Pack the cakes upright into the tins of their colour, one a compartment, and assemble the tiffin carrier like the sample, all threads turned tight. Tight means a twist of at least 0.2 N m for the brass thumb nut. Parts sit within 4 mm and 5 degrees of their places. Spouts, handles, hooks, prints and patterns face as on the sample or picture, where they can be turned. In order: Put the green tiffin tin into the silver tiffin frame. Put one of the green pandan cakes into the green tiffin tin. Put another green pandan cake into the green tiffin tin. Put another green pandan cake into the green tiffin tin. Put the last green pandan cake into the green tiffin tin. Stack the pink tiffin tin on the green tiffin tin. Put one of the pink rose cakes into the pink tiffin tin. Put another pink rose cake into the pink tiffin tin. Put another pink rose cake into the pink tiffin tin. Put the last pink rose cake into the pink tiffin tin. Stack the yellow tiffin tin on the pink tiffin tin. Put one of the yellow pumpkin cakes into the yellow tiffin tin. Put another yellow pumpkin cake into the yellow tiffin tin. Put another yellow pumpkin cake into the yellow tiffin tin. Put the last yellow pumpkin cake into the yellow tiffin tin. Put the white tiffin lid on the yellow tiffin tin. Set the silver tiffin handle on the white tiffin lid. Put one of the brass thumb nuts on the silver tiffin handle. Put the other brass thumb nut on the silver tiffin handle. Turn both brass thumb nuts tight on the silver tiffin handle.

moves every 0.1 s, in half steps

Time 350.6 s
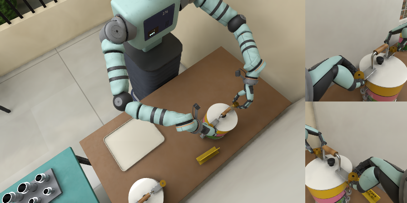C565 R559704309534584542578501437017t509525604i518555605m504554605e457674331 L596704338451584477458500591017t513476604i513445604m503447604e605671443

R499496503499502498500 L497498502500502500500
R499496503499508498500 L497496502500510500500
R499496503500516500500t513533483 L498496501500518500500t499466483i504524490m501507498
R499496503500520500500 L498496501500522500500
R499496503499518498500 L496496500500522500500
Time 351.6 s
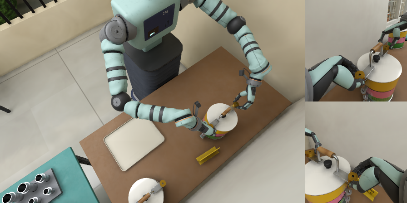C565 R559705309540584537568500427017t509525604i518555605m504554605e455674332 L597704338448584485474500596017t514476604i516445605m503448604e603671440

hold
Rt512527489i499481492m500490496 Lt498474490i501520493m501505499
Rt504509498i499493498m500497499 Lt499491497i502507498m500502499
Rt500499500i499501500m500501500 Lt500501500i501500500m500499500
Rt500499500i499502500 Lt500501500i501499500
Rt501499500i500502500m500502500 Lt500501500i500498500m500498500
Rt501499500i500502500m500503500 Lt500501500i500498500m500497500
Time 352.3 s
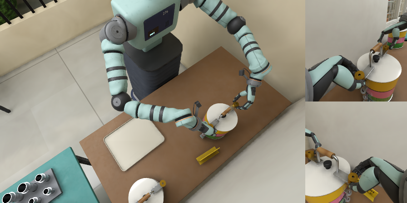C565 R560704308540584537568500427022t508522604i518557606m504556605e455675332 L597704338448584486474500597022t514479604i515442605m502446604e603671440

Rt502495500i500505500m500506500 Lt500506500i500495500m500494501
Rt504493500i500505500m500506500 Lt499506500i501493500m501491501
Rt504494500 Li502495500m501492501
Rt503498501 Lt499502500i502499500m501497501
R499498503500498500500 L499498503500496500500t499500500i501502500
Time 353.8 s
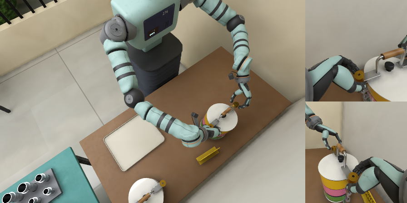C565 R560704308513584553597500476034t513516605i518562606m504563605e472668333 L596704338464584460425500567034t513484604i517438605m504437605e604674446

R500496504498480501500 L495498503500466500500
L495496503500468500500
R497496502 L497496502500480500500
R496496500500500500500
R497498502
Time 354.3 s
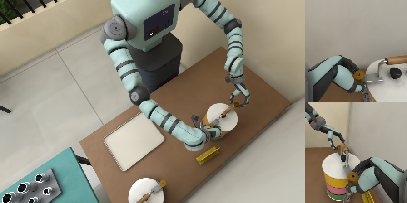C565 R560704308508584554599500485034t513516605i518562606m504563605e478665334 L596704338474584453412500548034t513484604i517438605m504437605e601677444

L498496501
hold
hold
R498494504t500503500i499496500m500497500 Lt500497500i501502500m500503500
Rt500509500i499491500m500491500 L500496500t500492500i501507500m500509500
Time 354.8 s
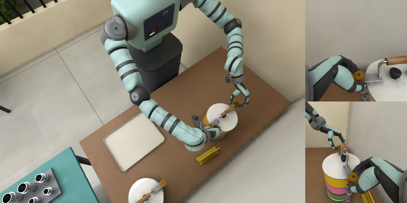C565 R560704308508584554599500485030t513518605i518560606m504561605e478666334 L596704338474584453413500549031t513483604i518439605m504439605e601677444

R498496504t500508500i500492500m500493500 Lt500488500i500511500m500512500
Rt501511498i500493498m500496499 Lt500496500i500504501m500501500
Rt502522492i500486495m500494497 Lt501490497i499505498m500502498
Rt504533484i499479491m500490495 Lt502476491i499513495m500506496
Rt504534483i499478490m500490495 Lt504466484i499521491m500512495
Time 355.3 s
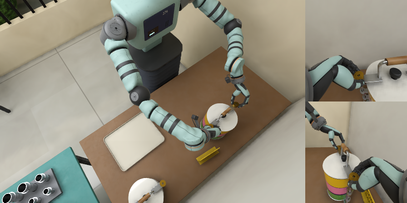C565 R560705309508584554599500485018t513525604i519555605m503556604e477666334 L596704338474584453413500549019t513476604i518444605m503444605e601677444

R498496501500502500500t504534483i498477490m501488495 L499498503500502500500
R497494502500514500500t504532484 L501498502500514500500t504467484i499523491m501513495
R497494502500526500500m501487495 L504496502500528500500
R497494502499528498500m500486495 L504496502500536500500
R495494503499530498500 L503498501500536500500
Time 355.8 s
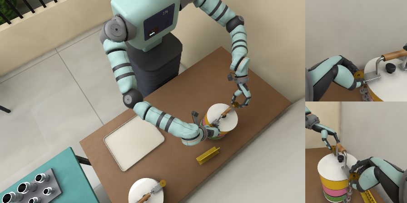C565 R560705309518584551594500467015t511526604i527550604m504557605e469670333 L596705338464584460425500566017t516476604i516445605m503447604e604674445

R495494503502530499500t507532483m500485494 L503496501500536500500
R497496502502528499500 L501496502500534500500t500466482i501521491m501509497
R497500499500518500500t511531484m501482492 L501496502498522501500
R497500499500506500500i493490495m501480490 Lt497466483
hold
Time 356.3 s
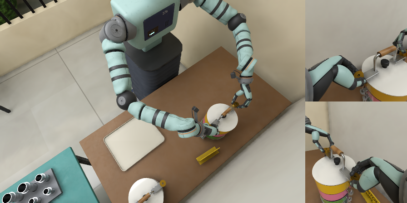C565 R560703309527584548588500452011t509528603i521545602m505560606e462672332 L596705338457584466439501579017t518476604i514446604m503447603e605671446

Rt512530484 Lt495466483i503522491
Rt512532484m499477490
Rt500521488i499487494m498483494
Rt500519490i500488495m498485495 Lt497477491i503516494m500505499
Rt497508497i499496499m499490497 Lt498494499i501504499m500501500
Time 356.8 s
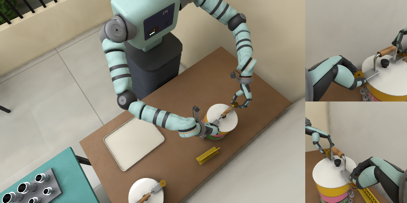C565 R561703310527583548588499452000t518537600i519544602m504557606e462672332 L596705338457584466439501579017t519477605i515446604m503448603e605671445

Rt495490503i499509502m500500499 Lt500501500i499499500m500499500
Rt495480504i500518503m500505499 Lt499501500i499498500m500498500
Rt495479504i500520503m499505499 L501496502t499501499i499498500m500498500
Rt494478503i500520503m499504499 Lt499501499i499499500m500497500
Rt498491501i499521503 Lt498507500i500494500m500493501
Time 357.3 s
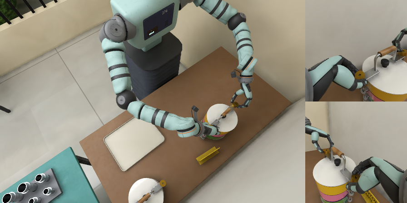C565 R559703309527584548588499452033t513516605i518560605m503564605e462672332 L596704338457584467439500580024t519480604i513442605m503444604e605671446

Rt499498500i499520502 Lt496506500i501492500
Ri499505500m500499500 Lt495503500i503495500
Ri500495500 Li502500500m501498501
Rt500501500i500492500m500499500 Li503502500
Ri500493500
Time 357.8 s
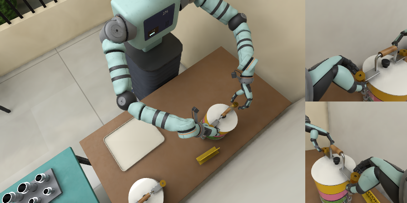C565 R560704309526584548588500452036t512516605i517565606m503563605e462672332 L596704338457584467439500580034t514484604i517437605m504438605e606671446

R500498500500496500500 L497498502500496500500t499500500m500499500
R506498494500486500500 L497498502500480500500
R509498492500478500500 L498498504500468500500
R505496497500476500500 L498498504500462500500e493512493
R501496502500478500500 L498496504500462500500
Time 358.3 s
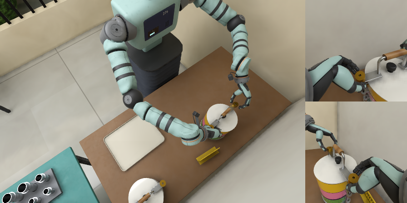C565 R561704307518584552594500467034t512516605i517562605m503563605e469670332 L597705338466584457422500562034t513484604i518437605m504437605e605673446

L495496503500462500500
L495496503500466500500
L497496502499480498500
hold
hold
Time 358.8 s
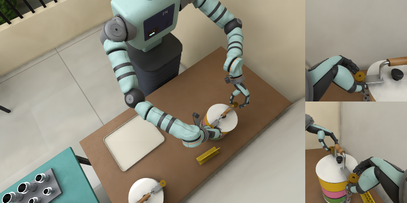C565 R561704307516584552595500470034t512516605i517562605m503563605e472669333 L596704338475584451411501546034t513484604i518437605m504437605e602677443

hold
hold
R494496502t500501500i500499500 L495496503t500499500
R493496500499498498500t500503500i500497500m500498501 L492496503t500493499i500504499m500502499
Rt500508500i500491500m500492501 Lt500498500i500501500m500502500
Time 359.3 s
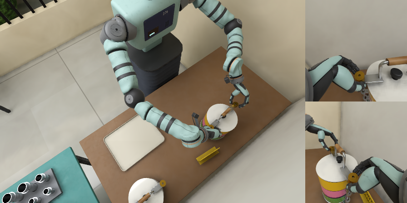C565 R560704307517584552595500470031t513518605i517560606m503562605e471669333 L596704338475584451411501546030t513481604i518439604m504438605e602677443

Rt500512500i500489500m500488500 Lt500494500i500506500m500507500
R498498504t500505499i500496499m500498499 Lt500491501i500510501m500511501
Rt502516495i500490496m500498498 Lt500493500i500507500m500506500
Rt503529487i500482492m501494496 Lt501486496i500507498m500502498
Rt504534483i499477490m501490495 Lt503473489i499514494m500505496
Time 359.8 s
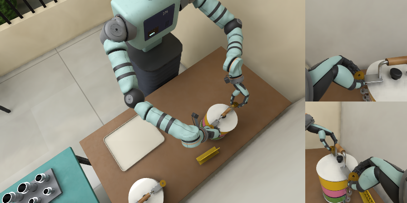C565 R560705307516584552596500470019t513524604i518556605m503556604e471669333 L595704338475584451411500546020t513477605i518444605m503444605e602677443

Rm501490496 Lt504467483i499520491m500509495
Rt504533484i500475490m500489496 Lt503469485
Lt504467483i499523490m501513495
L502496503501500502500t504467484
R498496501 Li498522491
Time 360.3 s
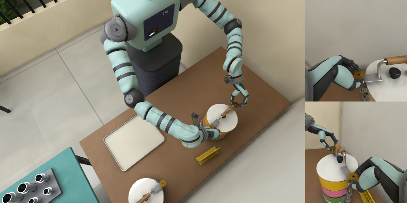C565 R560704307517584552596499471018t512524604i513555605m503555604e471669333 L595705338474584452411499546017t513475604i521446605m504444604e601677443

hold
hold
R498496501499504503500 L501496502499502498500
R498496501499514503500 L501496502499516498500
R497496502500524500500 L504496502500530500500
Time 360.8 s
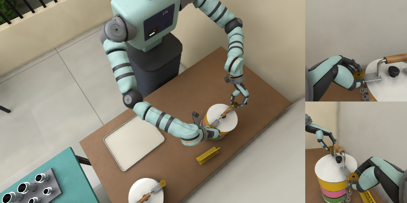C565 R560704307519584551593500464018t512524604i513555605m503554604e469670332 L595705338471584454415500553016t514475604i525448604m504445604e602676444

R497496502500530500500t504534483i504476489m501491497e462506493 L504496502500536500500t504466483
R497496502500532500500 L503496501500536500500
R497498502500532500500 L503496501500538500500i492520491m500511497
R498496504499528498500 L501494502497536499500
R499496506501516497500 L501494502498522501500
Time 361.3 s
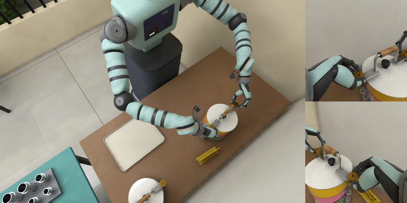C565 R560705307532584543580500440016t509526603i519555605m503554604e459671331 L596705338458584465436500577016t518476604i521447604m503447604e606671446

hold
L499496503500502500500
hold
Rt508532484i497476489
Lt498466483
hold
R499494503 L498494504
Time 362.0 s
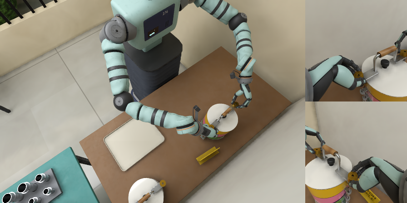C565 R560705307533584544580500439016t510526603i522555605m503554604e459671331 L596705338458584466437501578016t517475604i520447604m503447604e606670446

L497494507
Rt508532484i495476489
hold
hold
Lt498466482m502510496
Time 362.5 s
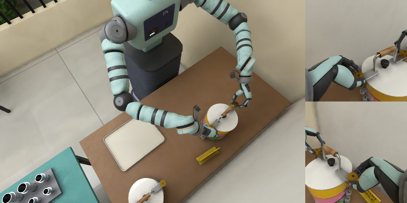C565 R560704307533584544580500440017t510526604i515556605m503554604e458671331 L596705338458584466437500578016t517475604i520447604m503447604e606670446

R498496501500508500500 L498496504501508502500
R497496502500518500500t510532483i502474488m501493497 L498496501501520502500
R497496502499524498500 L498496501501530502500
R497496502499526498500 L499496503500532500500
R499496503500520500500 L499494503500526500500t496466482m501510497
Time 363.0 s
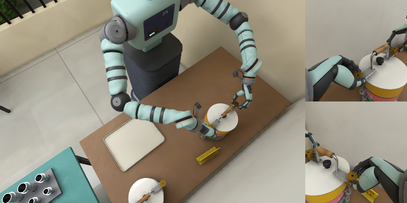C565 R560705308540584537568500427016t510527603i520556605m503554604e455672330 L595705338452584475454500589013t516472603i520450604m504444605e606668445

R499494503500510500500
R497494499 Lt499473486i497515493m500516494
Rt508531484i496472487m500497499 L506496506t501474486i498512494m500522491
Lt501476488i499505498
hold
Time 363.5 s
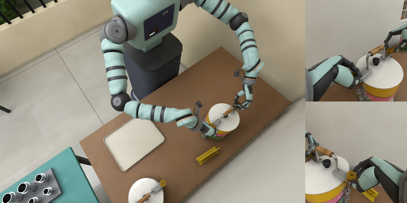C565 R561705308541584537567500426015t513527603i519557606m503551603e455672331 L595704338451584476457500590002t512465602i517461600m509440607e606668444

R495494496
Rt507528487i497474488m500499500 Lt501480490m496518494
Rt503514495i498488496 Lt501490496i501503499m497508498
Rt499500500i499500500m500501500 Lt501500500i501500500m500499500
Rt499499500i499501500 Lt501501500i500499500m501499500
